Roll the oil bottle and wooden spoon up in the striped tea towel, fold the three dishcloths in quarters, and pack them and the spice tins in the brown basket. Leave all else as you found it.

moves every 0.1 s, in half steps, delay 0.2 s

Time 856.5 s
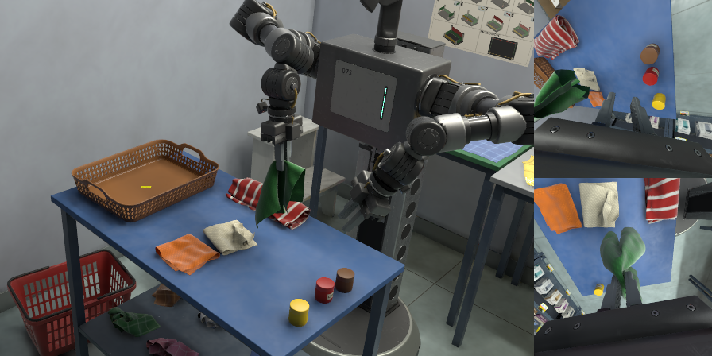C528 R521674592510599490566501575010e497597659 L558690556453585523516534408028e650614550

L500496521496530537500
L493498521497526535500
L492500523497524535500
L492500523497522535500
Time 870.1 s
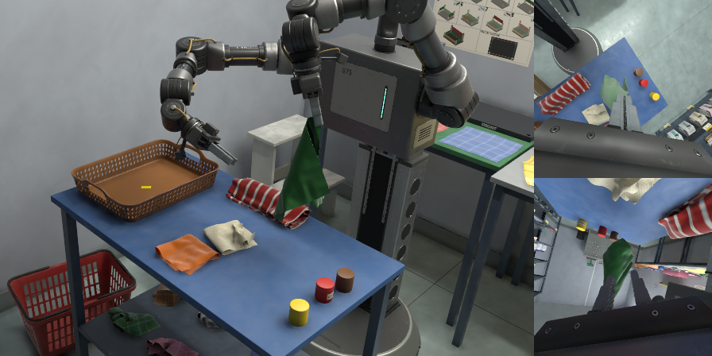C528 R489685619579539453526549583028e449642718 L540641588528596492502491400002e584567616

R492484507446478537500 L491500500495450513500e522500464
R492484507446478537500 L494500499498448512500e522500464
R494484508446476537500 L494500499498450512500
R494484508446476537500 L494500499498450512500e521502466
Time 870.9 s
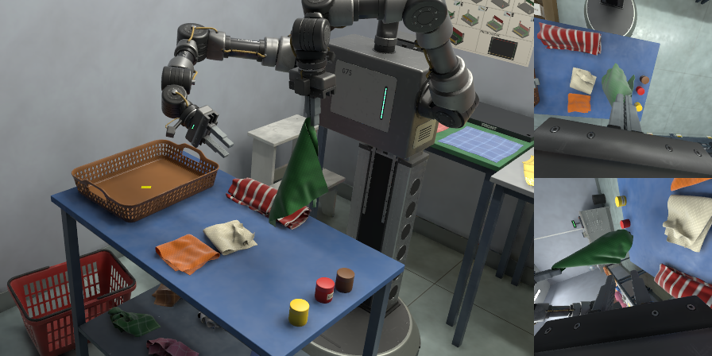C528 R485678623575540447464591519028e449634725 L537641588511599502571493430002e593568601

R511496501448480533500 L493500501504448509500e519504469
R512496499447480535500 L493500501505448507500
R512496499449482536500e501492507 L493500501505450507500
R511494501449482536500e500490509 L492500498506448506500e518510471
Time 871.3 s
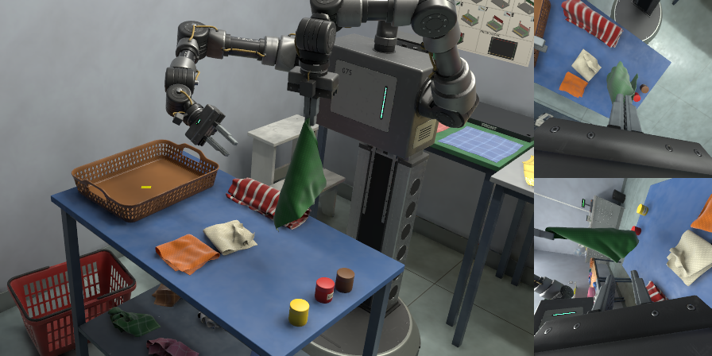C528 R488677623573537443442578477028e449633728 L535641588503600507593499463002e598569594

R511496501449482536500e501496510 L492500498509448505500e519510474
R511498501448482538500e500500509 L493500501511448506500e518514471
R511494501448482538500e501496507 L493498501509448505500
R512496499450484539500 L492500498510448503500
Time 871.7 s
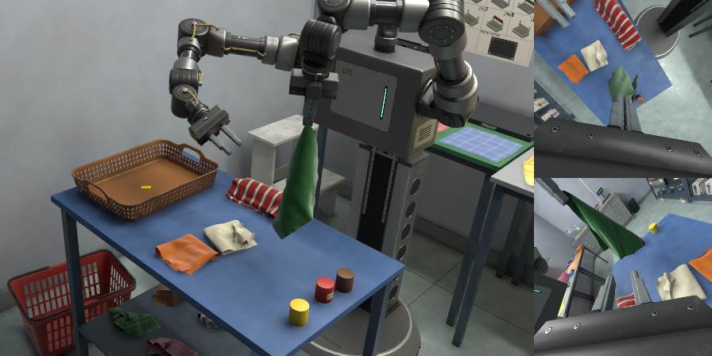C528 R490677623571534439430545444028e449631730 L533641588496599512600504501002e601571588

R512496499453486536500 L494500499512454504500
R506498501470492522500 L496500500508472502500
hold
L499498502500498500500
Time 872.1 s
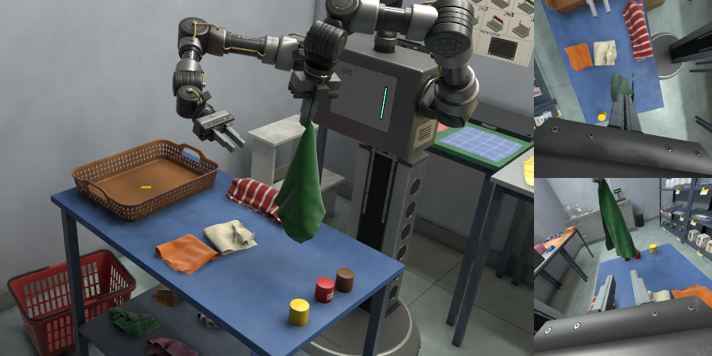C528 R492676623569531435431502428028e449631731 L532641588488598517593506536002e605575581

hold
hold
hold
hold
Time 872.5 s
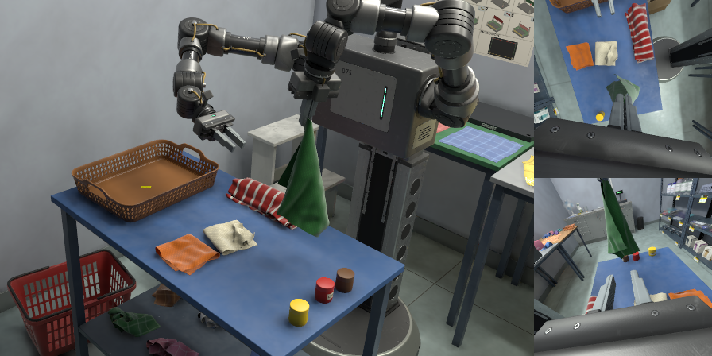C528 R492676623569530434431500427028e449631732 L531641588487598517592505538002e605576580

R503500499 L502500501
L503500499
L503500499
hold
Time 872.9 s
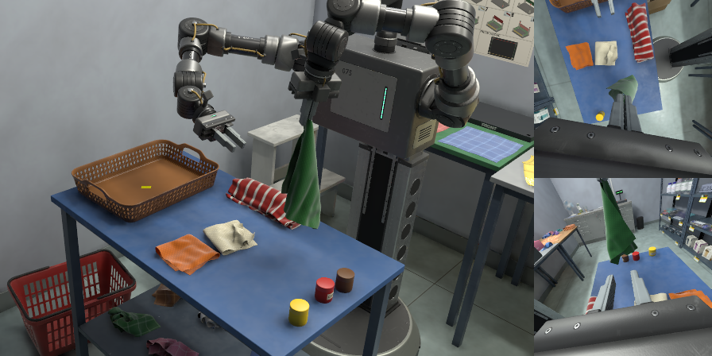C528 R492676623569530434431500427028e449631732 L532641588487598517593505538002e605576580

hold
hold
hold
hold
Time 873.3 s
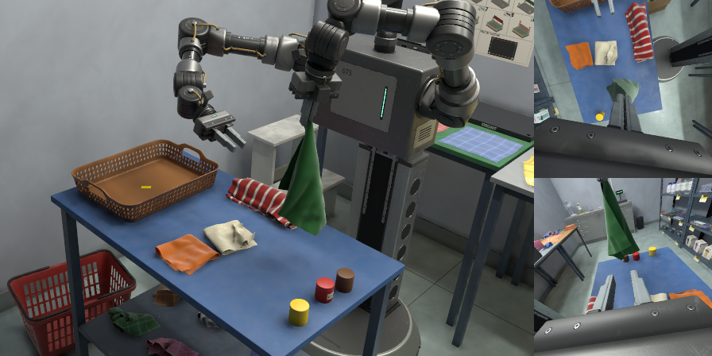C528 R492676623569530434431500427028e449631731 L532641588487598517593505538002e605576580

hold
hold
hold
hold
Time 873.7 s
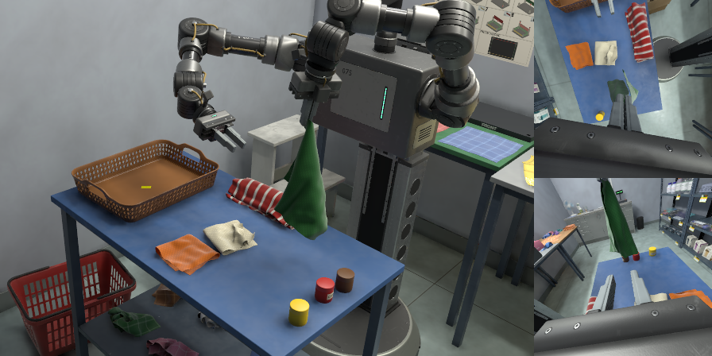C528 R492676623569530434431500427028e449631731 L532641588487598517593505538002e605576579

hold
hold
hold
hold
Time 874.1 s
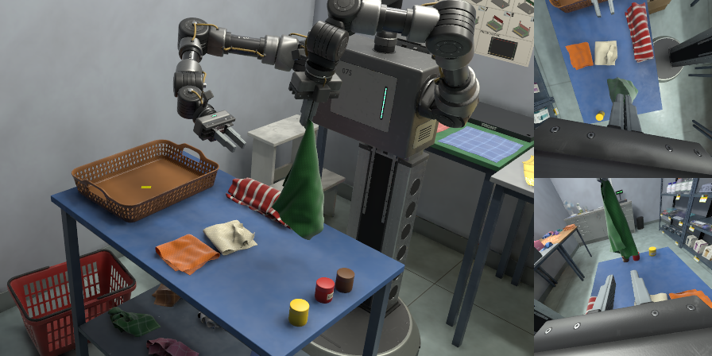C528 R492676623569530434431500427028e449631731 L532641588487598517593505538002e605576579

hold
hold
hold
hold
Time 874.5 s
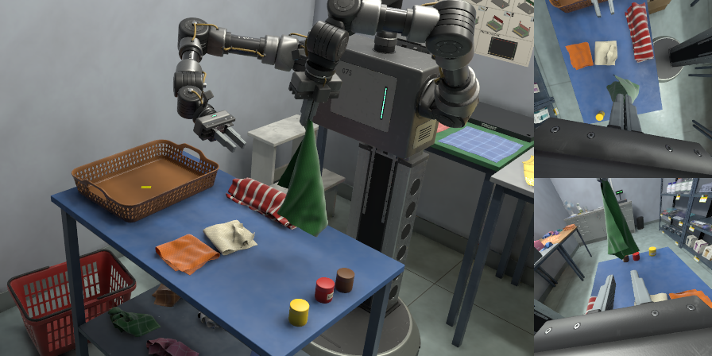C528 R492676623569530434431500427028e449631731 L532641588487598517593505538002e605576579

hold
hold
hold
hold
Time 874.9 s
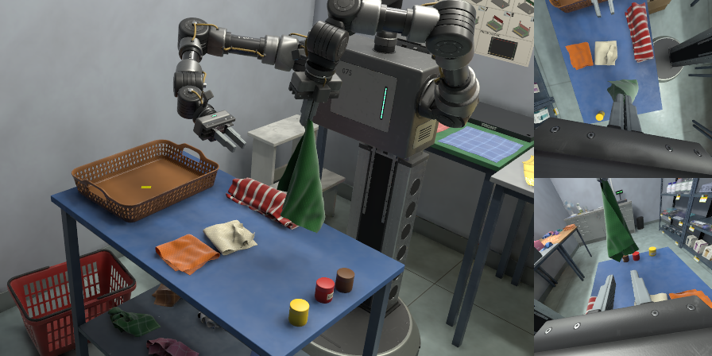C528 R492676623569530434431500427028e449631731 L532641588487598517593505538002e605576579

hold
hold
hold
hold
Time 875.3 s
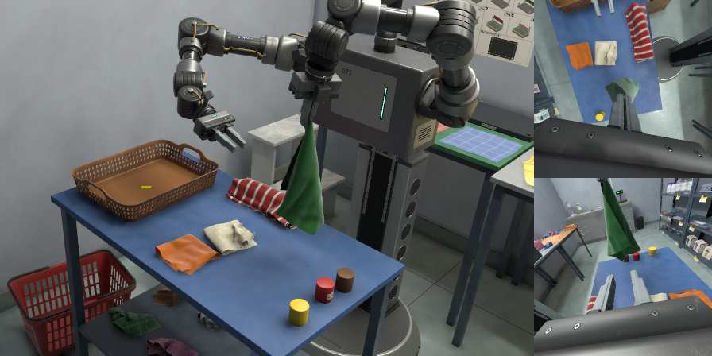C528 R492676623569530434431500427028e449631731 L532641588487598517593505538002e605576579

hold
hold
hold
hold
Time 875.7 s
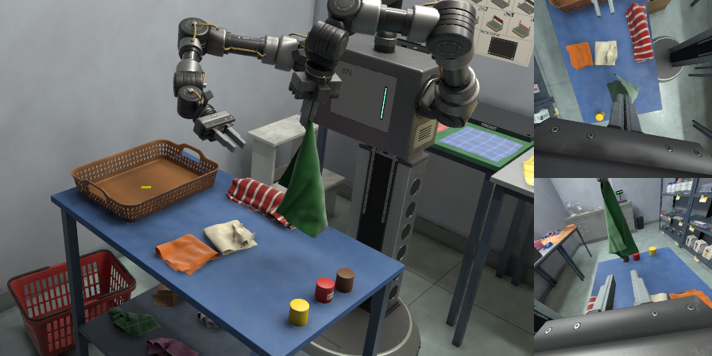C528 R492676623569530434431500427028e449631731 L532641588487598517593505538002e605576579

hold
hold
hold
hold
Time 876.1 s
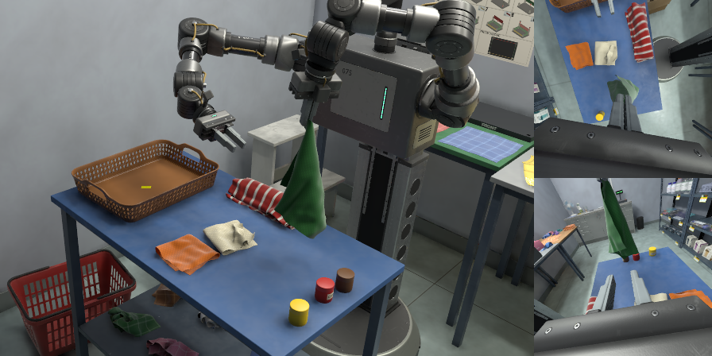C528 R492676623569530434431500427028e449631731 L532641588487598517593505538002e605576579

hold
hold
hold
hold
